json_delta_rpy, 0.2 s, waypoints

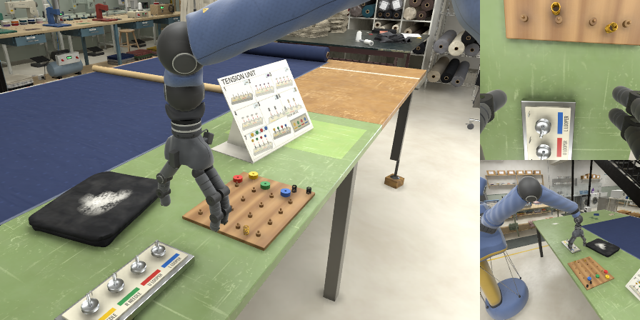R 712 -630 959, 0 0 -100, -97 22 0, 130, tips 0 -78 177, 15 74 178, -15 75 178. Base. Camera 358 16 1422, 31 -85 -43, -94 -35 0

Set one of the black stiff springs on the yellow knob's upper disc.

{"arm": {"position": {"x": -27.2, "y": -43.7, "z": 2.2}, "rotation": {"roll": 0.1, "pitch": 0.0, "yaw": -1.0}, "grip": 0.75, "thumb": {"thumb_x": 0.0, "thumb_y": 6.0, "thumb_z": 0.0}, "index": {"index_x": 0.0, "index_y": -12.0, "index_z": 0.0}, "middle": {"middle_x": 0.0, "middle_y": -12.0, "middle_z": 0.0}}}
